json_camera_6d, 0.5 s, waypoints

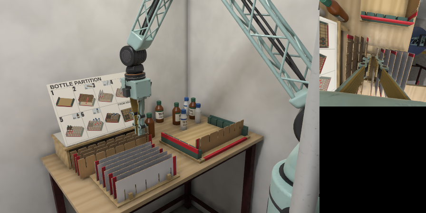R -92 106 1149, 5 95 31, 61 22 -76, 12. Camera 620, -4 -95 -31
{"arm": {"position": [-0.092, 0.106, 1.149], "rotation": [0.790, -0.233, 0.567, 0.611, 0.218, -0.761], "gripper": 0.012}}

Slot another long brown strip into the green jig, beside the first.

{"arm": {"position": [-0.185, 0.136, 1.132], "rotation": [0.782, -0.229, 0.580, 0.622, 0.223, -0.750], "gripper": 0.012}}
